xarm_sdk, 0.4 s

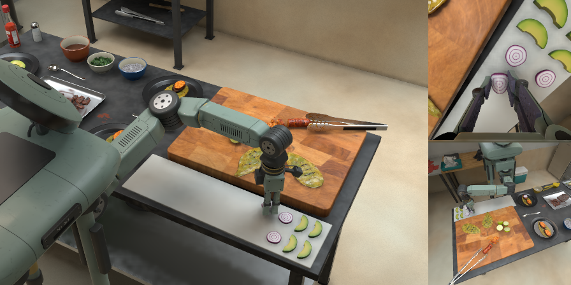R 524 -442 42, 0 0 -100, -82 -57 0, 30. Base. Camera -511 -810 1228, 67 36 -66, 48 -88 1
arm.set_servo_cartesian([524.3, -442.0, 42.5, 179.9, 0.1, -54.9])
arm.set_gripper_position(215)
base.move(0.0, 0.0, 0.0)

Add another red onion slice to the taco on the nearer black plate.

arm.set_servo_cartesian([527.1, -389.5, 104.4, 179.8, 0.0, -46.8])
arm.set_gripper_position(213)
